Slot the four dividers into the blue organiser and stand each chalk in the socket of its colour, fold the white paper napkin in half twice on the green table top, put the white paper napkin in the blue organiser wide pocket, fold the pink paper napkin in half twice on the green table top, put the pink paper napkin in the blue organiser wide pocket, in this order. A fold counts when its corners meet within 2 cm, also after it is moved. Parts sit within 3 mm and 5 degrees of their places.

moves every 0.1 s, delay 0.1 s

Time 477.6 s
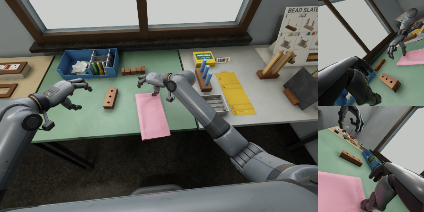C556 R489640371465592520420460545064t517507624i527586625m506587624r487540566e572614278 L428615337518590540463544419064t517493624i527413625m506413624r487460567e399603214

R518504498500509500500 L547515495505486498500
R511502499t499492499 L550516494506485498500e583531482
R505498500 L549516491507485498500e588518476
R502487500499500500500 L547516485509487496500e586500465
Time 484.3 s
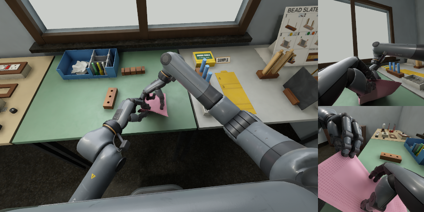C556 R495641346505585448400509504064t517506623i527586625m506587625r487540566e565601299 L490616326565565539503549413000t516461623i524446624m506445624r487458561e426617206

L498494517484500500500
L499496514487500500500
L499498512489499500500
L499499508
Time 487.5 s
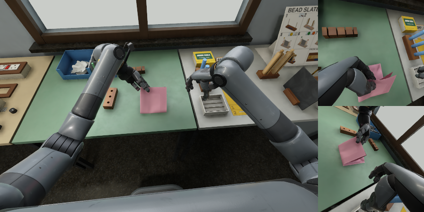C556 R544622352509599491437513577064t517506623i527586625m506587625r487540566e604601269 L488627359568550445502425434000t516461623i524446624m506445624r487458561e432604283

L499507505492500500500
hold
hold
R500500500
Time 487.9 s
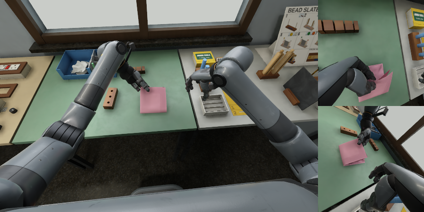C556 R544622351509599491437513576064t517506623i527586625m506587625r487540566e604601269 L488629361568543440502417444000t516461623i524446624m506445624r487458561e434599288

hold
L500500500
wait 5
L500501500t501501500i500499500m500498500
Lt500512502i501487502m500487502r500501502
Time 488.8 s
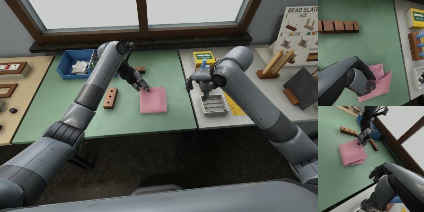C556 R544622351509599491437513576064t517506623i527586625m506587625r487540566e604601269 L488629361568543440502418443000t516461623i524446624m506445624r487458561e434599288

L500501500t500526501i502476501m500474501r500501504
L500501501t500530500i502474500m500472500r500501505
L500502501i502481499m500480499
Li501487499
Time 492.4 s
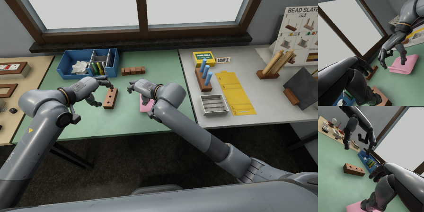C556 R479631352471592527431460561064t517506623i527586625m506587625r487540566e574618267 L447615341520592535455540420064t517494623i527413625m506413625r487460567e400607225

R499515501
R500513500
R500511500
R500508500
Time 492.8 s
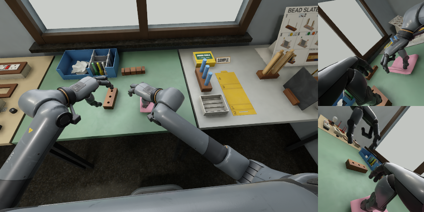C556 R478638352471592527431461561064t517506623i527586625m506587625r487540566e574619266 L447615341520592535455540420064t517494623i527413625m506413625r487460567e400607225

R500506500
R501505499
R504503493500496500500
R507503487500492500500
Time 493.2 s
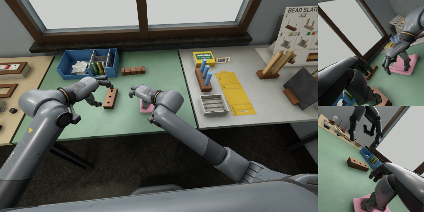C556 R478640352471592527431460561063t517507623i527586625m506587625r487540566e574619265 L447615341520592535455540420064t517494623i527413625m506413625r487460567e400607225

R511503483500489500500
R514502481500488500500t501496500 L500500500
R516502482500487500500
R517502483500487500500t501494500
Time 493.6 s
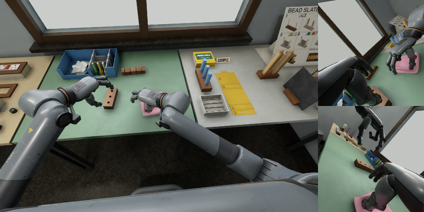C556 R482640346467592523423460550060t517510623i527586625m506587625r487540566e585615267 L447615341520592535455540420064t517494623i527413625m506413625r487460567e400607225

R518502485499486500500t500493500
R519502486499486500500
R521502488499486500500t500492500e532466515
R522503489499486500500e529463516
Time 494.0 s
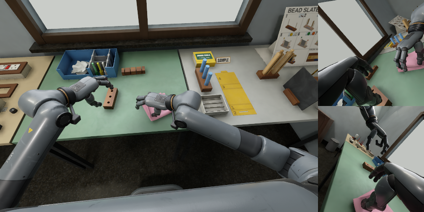C556 R489640340464592516415460534061t517509624i527586625m506587625r487540566e600603272 L447615341520592535455540420064t517494623i527413625m506413625r487460567e400607224

R523503491499486500500t500492500e526459517
R524503493499487500500e521460516
R525504495499487500500
R525504497500486500500t499491499
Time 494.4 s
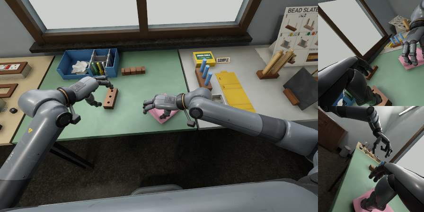C556 R499639336461592509410460517062t517509624i527586625m506587625r487540566e610588279 L447615341520591535455540420064t517494623i527413625m506413625r487460567e400607225

R525503500500486500500
R524503501499486500500t499489499
R521503503499487500500
R517502503499489500500t499490499
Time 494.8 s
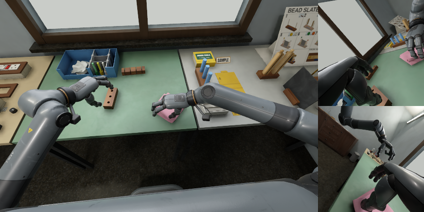C556 R509639335460592501408460500062t517508624i527586625m506587625r487540566e613583280 L447615341520592535455540420064t517494623i527413625m506413625r487460567e400607225

R511500502
R505496501
R501487500500499501500
R499477501500500501500t500498500e505487503
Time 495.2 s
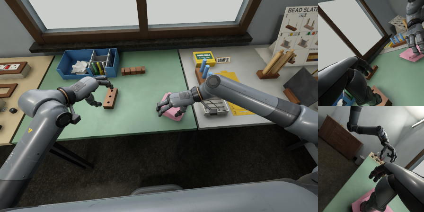C556 R513638336461592496409461491069t516501623i527586625m506587625r487540566e612583280 L447615341520592535455540420064t517494623i527413625m506413625r487460567e400607224

R496473510500507500500t500505501e505485504
R493476521500514500500t501507501e503487505
R490486529500520500500t501507501
R488496534500523500500t500504500
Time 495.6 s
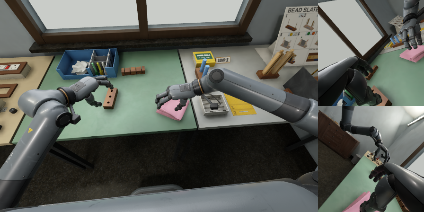C556 R512628340460592501408460500068t516502624i527586625m506587625r487540566e614578282 L447615341520592535455540420064t517494623i527413625m506413625r487460567e400607225

R488500534500523500500t500502500
R489500532501521500500
R489500526501518501500
R490500521501515501500
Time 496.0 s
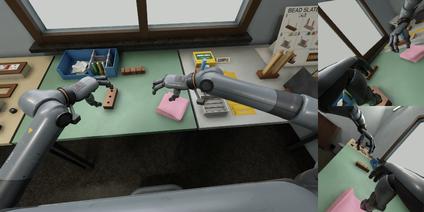C556 R507627355463592513413461530064t517506624i527586625m506587625r487540566e612576286 L447615341520592535455540420064t517494623i527413625m506413625r487460567e400607224

R493500517501512500500
R496500514501510500500
R498501508500506500500
hold
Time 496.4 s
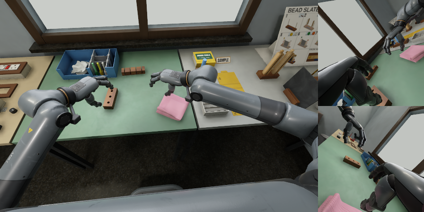C556 R504627363465592520420460545064t517506624i527586625m506587625r487540566e607584286 L447615341520592535455540420064t517494623i527413625m506413625r487460567e400607224

hold
hold
R496502489
R491505479
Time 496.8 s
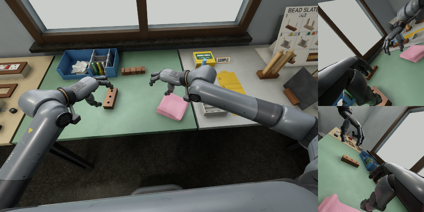C556 R504627364466592521421460546064t517506624i527586625m506587625r487540566e607586285 L447615341520592535455540420064t517494623i527413625m506413625r487460567e400607224

R490507475
R490508477
R492509482
R493509486
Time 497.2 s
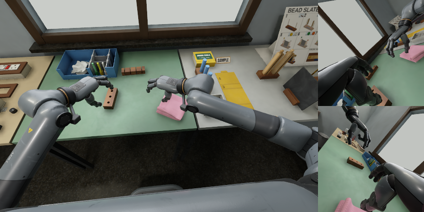C556 R500630354466592521421460546064t517506624i527586625m506587625r487540566e606592280 L447615341520592535455540420064t517494623i527413625m506413625r487460567e400607225

R495507490
R496505492
R496504493
R496504493
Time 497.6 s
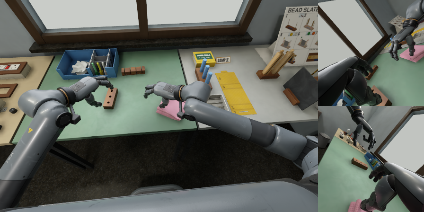C556 R497634349466592521421460546064t517506624i527586625m506587625r487540566e605596276 L447615341520592535455540420064t517494623i527413625m506413625r487460567e400607224

R496504493
R497506494
R497507495
R498507497
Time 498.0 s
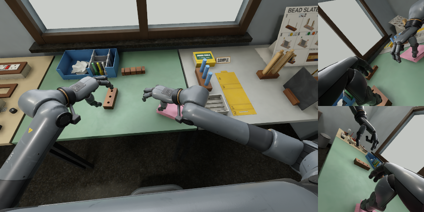C556 R496636346466592521421460546064t517506624i527586625m506587625r487540566e604599274 L447615341520592535455540420064t517494623i527413625m506413625r487460567e400607224

R499507499
R500507500
R501505500
R501504500
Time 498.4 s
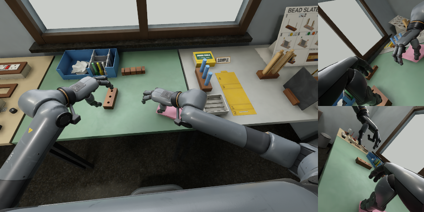C556 R495639346466592521421460546064t517506624i527586625m506587625r487540566e603600273 L447615341520592535455540420064t517494623i527413625m506413625r487460567e400607224

hold
R500500500
R501491501
R503482504
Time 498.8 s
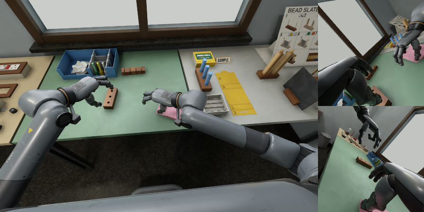C556 R495640346466592521421460546064t517507624i527586625m506587625r487540566e603600273 L447615341520592535455540420064t517494623i527413625m506413625r487460567e400607225

R511481514501501500500
R520484523501502500500
R526490529500502500500
R526493530500502500500
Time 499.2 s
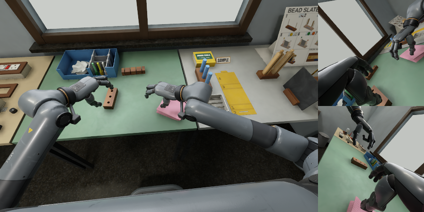C556 R500632351466592522421460547064t517507624i527586625m506587625r487540566e606595276 L447615341520592535455540420064t517494623i527413625m506413625r487460567e400607225

R524496528500502500500
R520496523500502500500
R516497518
R513498514500501500500
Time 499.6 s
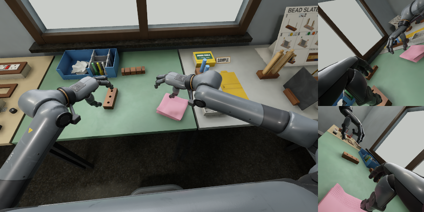C556 R511630364467592523423460550064t517507624i527586625m506587625r487540566e611584282 L447615341520592535455540420064t517494623i527413625m506413625r487460567e400607224

R507499508
hold
hold
R500500499
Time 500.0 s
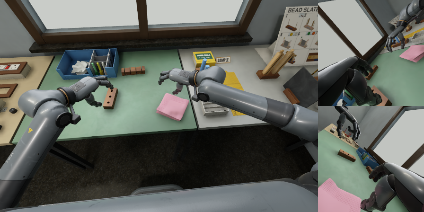C556 R514629367467592523423460550064t517507624i527586625m506587625r487540566e611582283 L447615341520592535455540420064t517494623i527413625m506413625r487460567e400607224

R500501500
R502509501
R503517502
R504518501
R503515502
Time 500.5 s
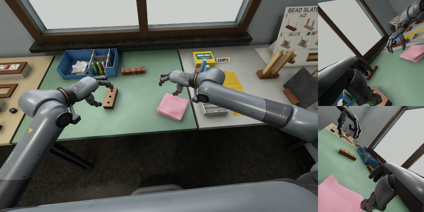C556 R514633367467592523423460550064t517507624i527586625m506587625r487540566e611583283 L447615341520592535455540420064t517494623i527413625m506413625r487460567e400607224

R502512501
R501510500
R500507500
R498505500
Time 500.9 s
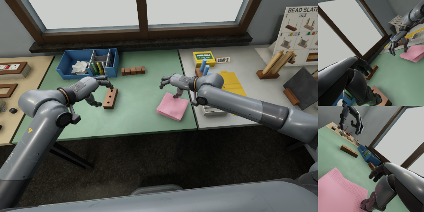C556 R515638368467592523423460550064t517507624i527586625m506587625r487540566e610584283 L447615341520592535455540420064t517494623i527413625m506413625r487460567e400607224

R491503503
R482503506
R476503507500501500500
R473503505
